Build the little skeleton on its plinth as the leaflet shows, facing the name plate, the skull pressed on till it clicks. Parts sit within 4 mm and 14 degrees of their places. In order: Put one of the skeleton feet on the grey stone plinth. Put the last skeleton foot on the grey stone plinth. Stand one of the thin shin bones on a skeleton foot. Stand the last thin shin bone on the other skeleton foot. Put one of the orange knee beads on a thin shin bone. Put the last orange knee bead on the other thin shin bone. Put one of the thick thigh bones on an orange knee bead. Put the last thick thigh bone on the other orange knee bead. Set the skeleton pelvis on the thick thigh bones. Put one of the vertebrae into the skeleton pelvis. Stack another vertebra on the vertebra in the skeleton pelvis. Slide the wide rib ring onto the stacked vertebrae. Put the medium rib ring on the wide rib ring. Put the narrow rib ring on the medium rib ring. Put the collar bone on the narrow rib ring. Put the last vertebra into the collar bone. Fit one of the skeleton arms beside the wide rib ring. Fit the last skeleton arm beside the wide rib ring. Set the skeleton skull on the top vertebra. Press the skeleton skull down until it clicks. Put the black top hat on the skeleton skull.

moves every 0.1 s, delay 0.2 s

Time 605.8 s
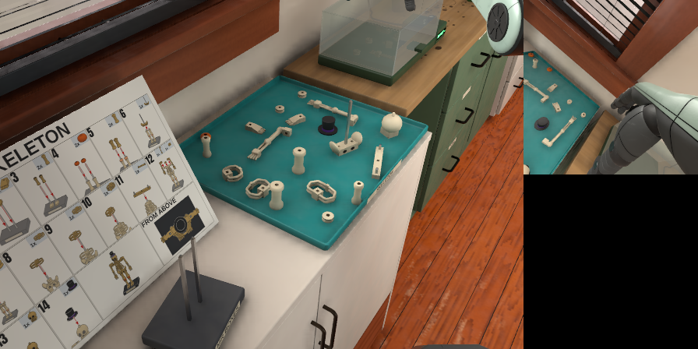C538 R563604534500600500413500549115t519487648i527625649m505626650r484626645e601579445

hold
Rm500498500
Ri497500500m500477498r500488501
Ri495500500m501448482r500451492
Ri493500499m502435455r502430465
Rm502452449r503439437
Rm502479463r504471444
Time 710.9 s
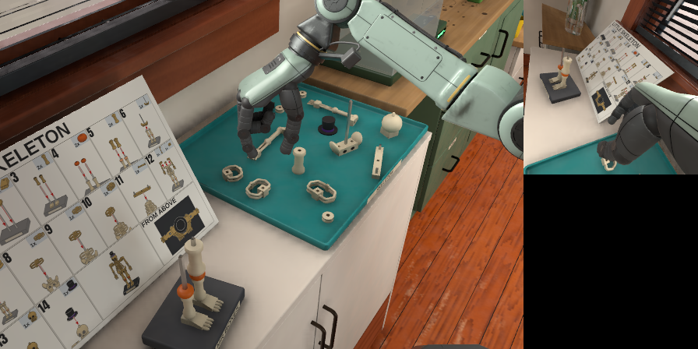C538 R505634441503599486403500477023t520527649i520585651m508553589r487548580e595597408

R522517546501488500500
R522518543501488499500
R519518536501490499500
R514517529501492499500
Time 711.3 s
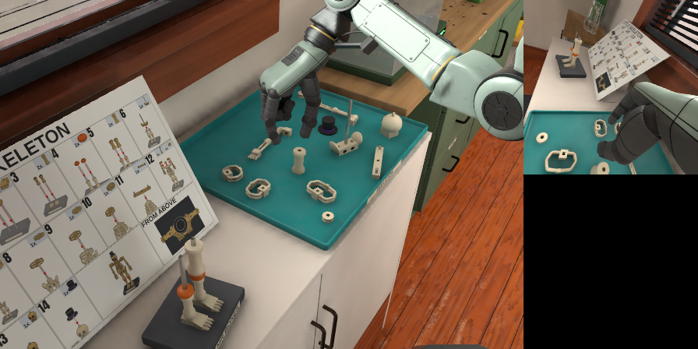C538 R515641462505599487408499460023t520527649i520585651m508553589r487548580e590595420

R508514518501494499500
R504511509501496499500
R502507503
hold
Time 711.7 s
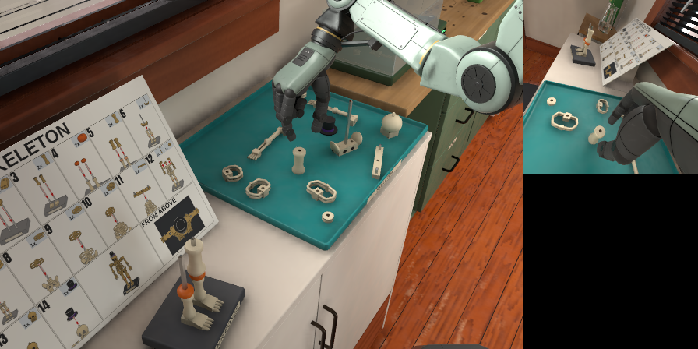C538 R521648472507599488414500450023t520527649i520585651m508553589r487548580e587592428

hold
hold
R496502494
R492506489
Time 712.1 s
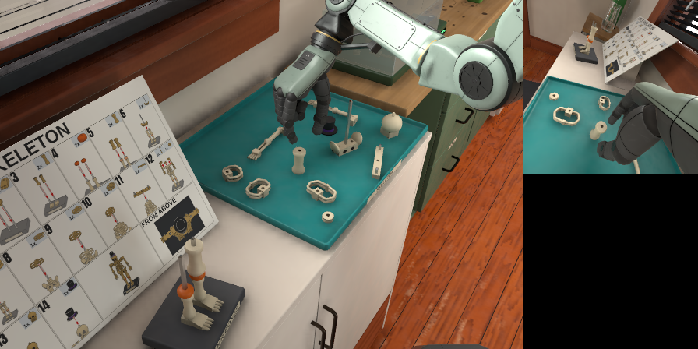C538 R521649473508599488414501449023t520527649i520585651m508553589r487548580e587592428

R492512488500500501500
R495516491
R497515495
R499511498
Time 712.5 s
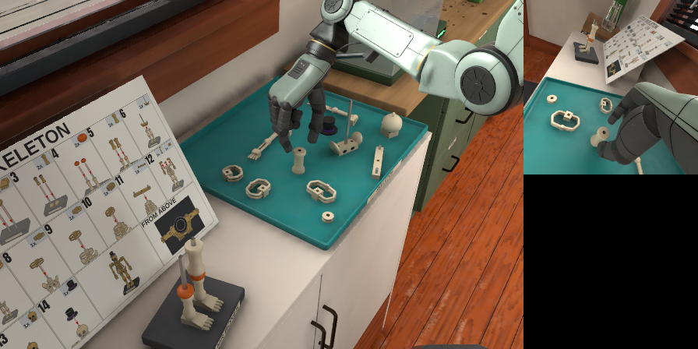C538 R518654469507599488414500449023t520527649i520585651m508553589r487548580e587593425

R500505500
hold
R500500500
hold
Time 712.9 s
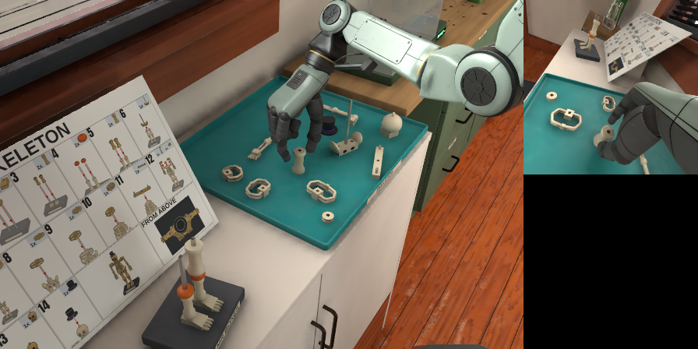C538 R518657468507599488414500449023t520527649i520585651m508553589r487548580e587593425

Rt500503500i500496500
Rt500506500i501493500
Ri501493500
Rt500505500i501492500
Rt500505500i501493500
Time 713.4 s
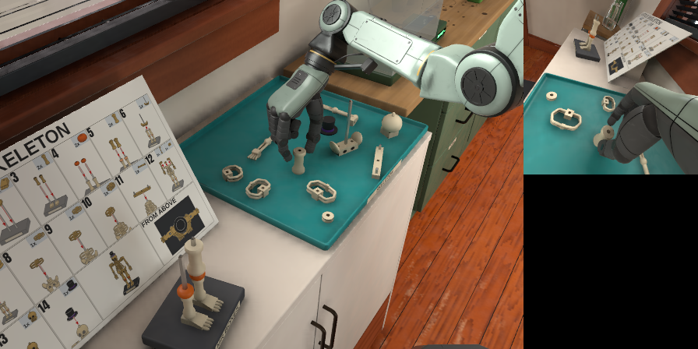C538 R518657468507599488414500449015t520532649i521579651m508553589r487548580e587593425

Rt499505500i500493500
Rt500503499i500496499
Rt501507498i501492497m500500497r500500497
Rt502511497i502489496m500500496r500500496
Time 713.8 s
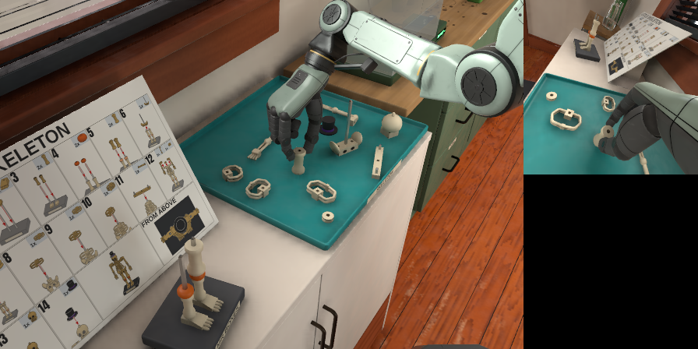C538 R518657468507599488414500449012t519533649i521575651m508553589r487548580e587593425

hold
R500499500t501512497i501489497m500500496r500500496
R500495500m500500496
R500490500r500500497
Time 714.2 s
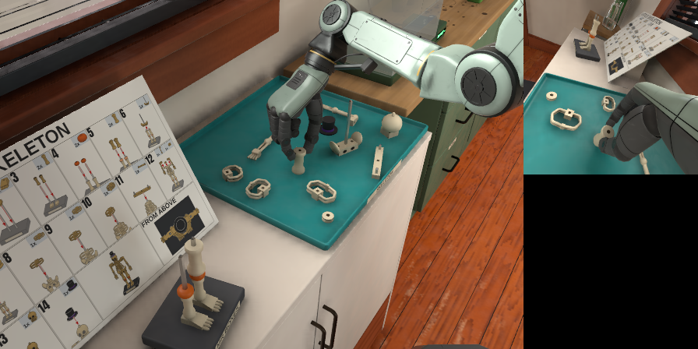C538 R518657468507599488414500449011t519534649i521574650m508553585r487548575e587593425

R500485500m500500496r500501497
R500483500
R500485500m500500496r500501497
R500490500
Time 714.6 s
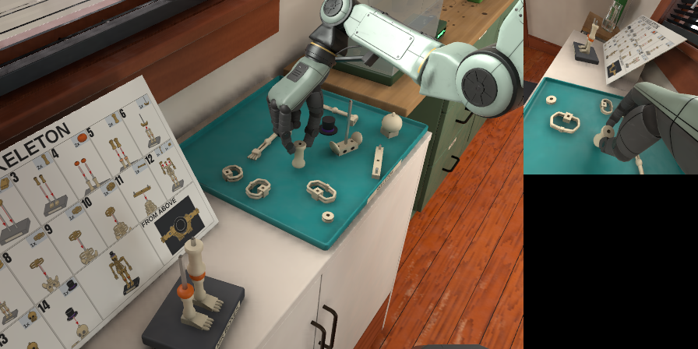C538 R518651468507599488414500449011t519534649i521574650m508553580r487549571e587593425

R500495500m500500497r500501497
hold
hold
Rm500501499r500501499
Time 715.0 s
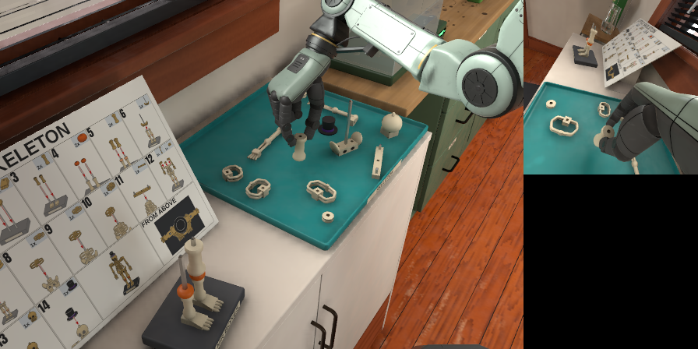C538 R518648468507599488414500449011t519534649i521574650m508553577r487551568e587593425

R500499499
R498493497500502500500
R496487493500504500500
R493481484500507500500
R488478474500510500500
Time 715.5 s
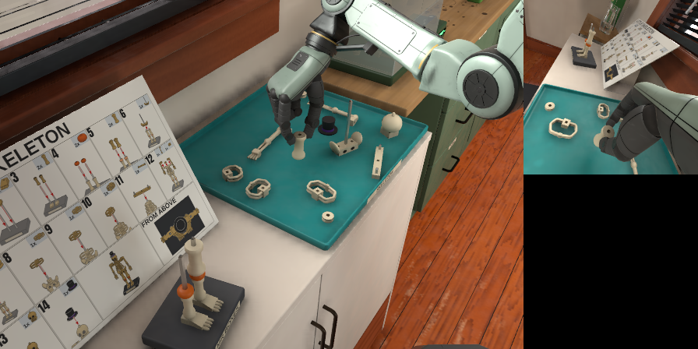C538 R517645467506599488412500452011t519534649i521574650m508554576r487551567e588593423

R484477465500513500500
R481476459499515500500
R479477456499515500500
R479479455499515500500
